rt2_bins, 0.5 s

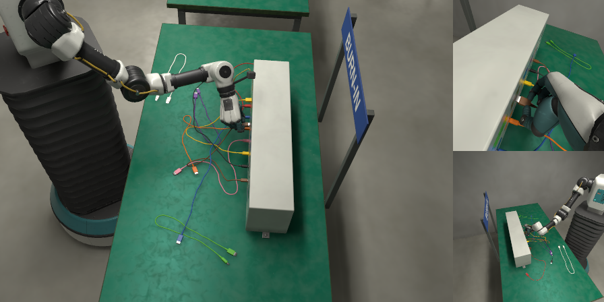R 522 -442 100, 36 -18 -91, -54 -84 -5, 4, tips 18 32 107, 18 56 109, 7 45 62, -10 43 56, -22 42 51. Base. Camera -27 -1264 1344, 29 50 -82, 88 -47 3

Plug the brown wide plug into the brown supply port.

0 128 128 129 128 140 128 255 128 128 128 128 128 128 128 128 128 128 128 128 128 128 128 128 128 128
